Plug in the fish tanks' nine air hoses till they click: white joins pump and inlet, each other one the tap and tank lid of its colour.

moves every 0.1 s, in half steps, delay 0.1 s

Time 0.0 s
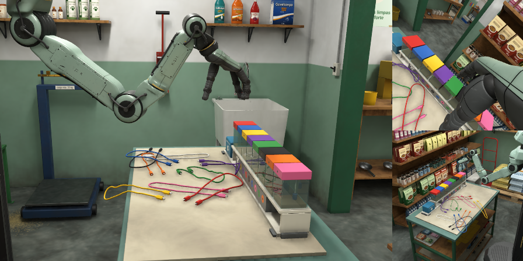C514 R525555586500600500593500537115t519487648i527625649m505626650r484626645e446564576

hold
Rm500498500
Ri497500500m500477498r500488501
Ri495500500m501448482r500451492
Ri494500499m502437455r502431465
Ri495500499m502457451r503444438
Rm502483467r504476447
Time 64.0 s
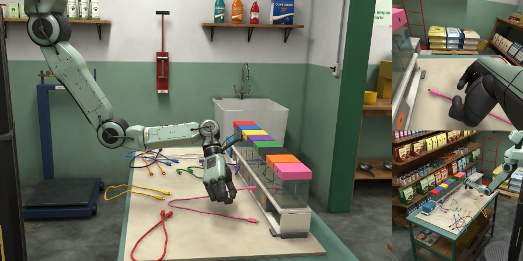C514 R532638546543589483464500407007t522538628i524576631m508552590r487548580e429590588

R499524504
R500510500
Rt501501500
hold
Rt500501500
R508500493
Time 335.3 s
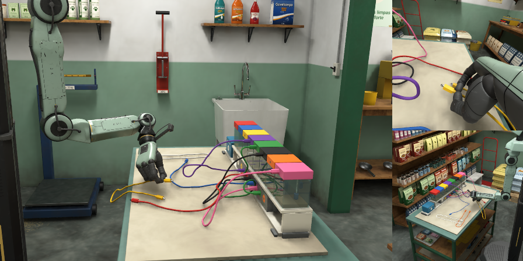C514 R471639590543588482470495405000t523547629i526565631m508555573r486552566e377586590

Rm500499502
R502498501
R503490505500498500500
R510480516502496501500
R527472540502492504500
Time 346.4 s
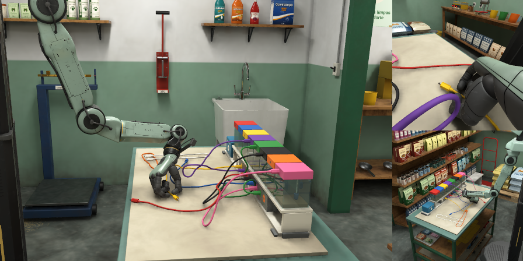C514 R481650584531588464424500435004t524541627i524574629m508552588r486548579e405581600

R506512487t499489502i499506501
R505516491t500491502i499505501
R505518494t500496502i499502501
Rt501500502i500497500r500500499
Rt502509499i502489497m500500497r500501497
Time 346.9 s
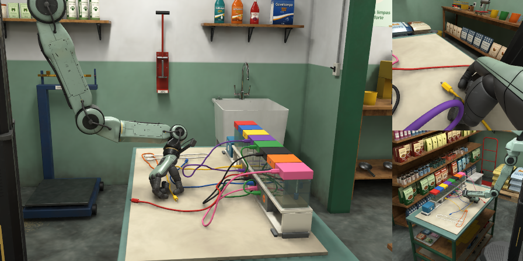C514 R481650582531588464425500434013t522533626i523579629m508552589r486548580e405581599

Rt503519495i504480492m500500496r500500496
Rt503520494i504481492m500500496r500500496
Rt499494503i498510505m499500503r500500503
R501510496t498486506i496517507r500500503
Rt497484507i494518506m500500504r501500504
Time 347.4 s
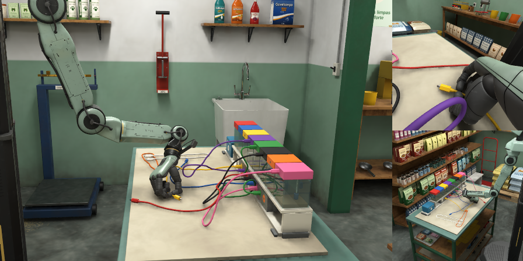C514 R481651582530589465425500434000t524545624i527567625m508552586r486548576e406581599

Rt498485507r501500503
Rt498486505i497511504
Rt498486504i497509504r499500500
Rt497487504i497509504
Ri497509505r500500499
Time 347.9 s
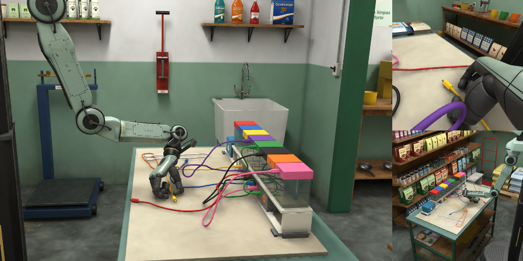C514 R481650581531588464424500435012t523535627i523578629m508552590r487548581e405581599

R504514498502498501500
R506508492502494501500
R508506486i497508505
R507510485t497495501
R506514487t499498500
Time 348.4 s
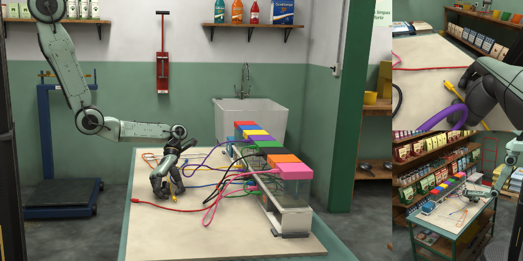C514 R482650581532588466426500433020t521528629i523582631m508552590r487548580e405581598

R503518490499498502500t501500499i498504503
R502520491
R502520491t502501499i498503503
R503520493
Ri498503504
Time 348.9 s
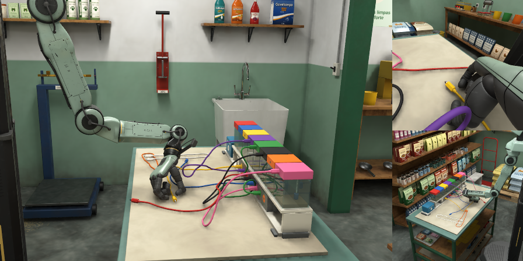C514 R482650580531588465426500432020t521527627i523581630m508552590r487548580e405581598

hold
R505516494i498503504
R505508491
R506504489
R506508492t500503501i498503504
R504512495t501505501
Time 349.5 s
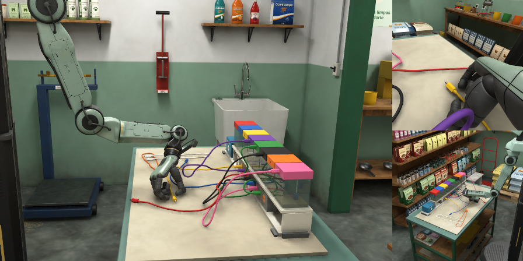C514 R482650579531588465426499433019t522528627i523580631m508552590r487548580e405581598

R502516497t501505500
R502518497t500503501
Rt500502500
R504516498t500501501
hold
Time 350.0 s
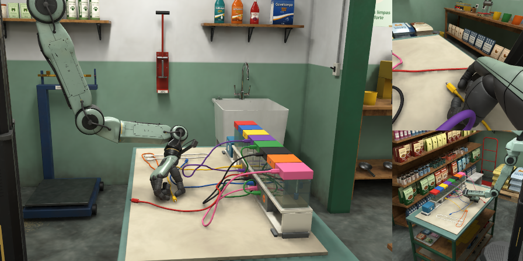C514 R482650578531588465426499433014t522533628i523579630m508552590r487548580e405581598

R502516497t500501502
hold
hold
hold
Rt499500501i498503503
hold
Rt499499501
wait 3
R502514497
R502506497i498502502
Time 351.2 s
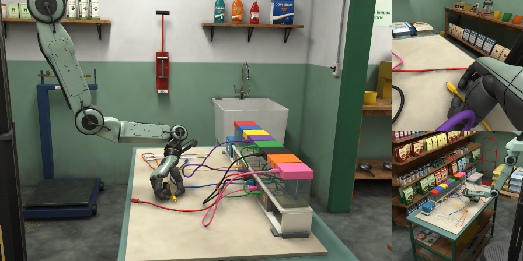C514 R482650579531588465426500433013t522534629i523580631m508552590r487548580e405581598

R500494500500496500500
R498474506500490500500
R490458515500482500500i499500500
R481454531501474498500t500500499i500498498
R478464534498474499500i501498498
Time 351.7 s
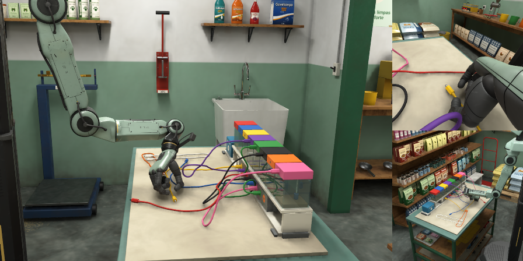C514 R481643581534589469433500425015t522533630i522581633m508552590r487548580e400583597

R489482520498486499500
R501498506500496500500i500499499
R503502500
hold
hold
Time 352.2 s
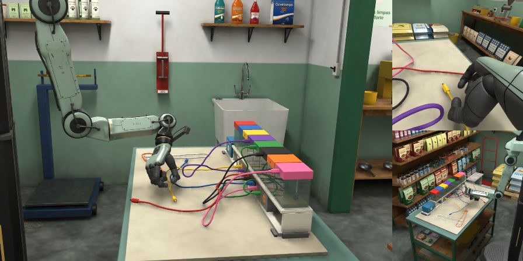C514 R479640585537588472441500419013t522533629i523580630m508552590r487548580e393584596

hold
hold
hold
hold
hold
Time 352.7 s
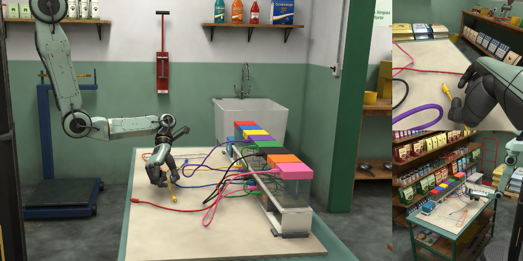C514 R479640585538588472441500420013t522533629i523580630m508552590r487548580e393584596

hold
hold
hold
hold
hold
hold
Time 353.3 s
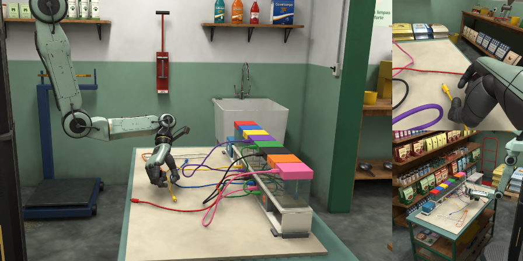C514 R479640585538588472441500420013t522533629i523579630m508552590r487548580e393584596

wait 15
R501500498500502500500
R503506493500510500500t501503500i501496500
R506514487500518500500t501504500i501495500
R508516483500520500500i500495500
R507516482500520500500t500503500i500497500
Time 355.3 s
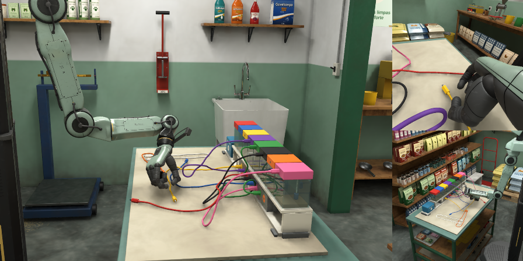C514 R480641583536588469435500424009t522536629i524576631m508552590r487548580e396583597

R503510490500514500500
Rt499500500
Rt500502498i501495498m500500499r500500499
Rt500499500i500499500m499500500r499500500
Rt501500500i500499500m499500500
